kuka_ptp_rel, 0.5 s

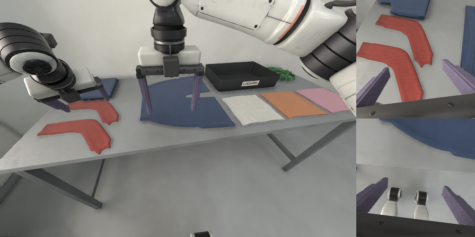R joints 110 13 -83 84 106 -103 73, 446 -18 215, 4 0 -100, 1 -100 0, 124. L joints 97 53 -80 114 62 -98 81, 548 292 186, 56 26 -79, 43 -90 1, 120. Torso joints 269. Base. Head -6 43. Camera 152 -8 443, 73 -7 -68, -10 -100 0

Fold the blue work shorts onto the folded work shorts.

R: PTP_REL {A1 0.25, A2 15.36, A3 -4.44, A4 16.86, A5 -8.96, A6 8.29, A7 -1.81}
R: GRIP(94.0)
L: PTP_REL {A1 -2.84, A2 -7.43, A3 -2.00, A4 -3.62, A5 -4.13, A6 4.58, A7 -0.63}
L: GRIP(88.0)
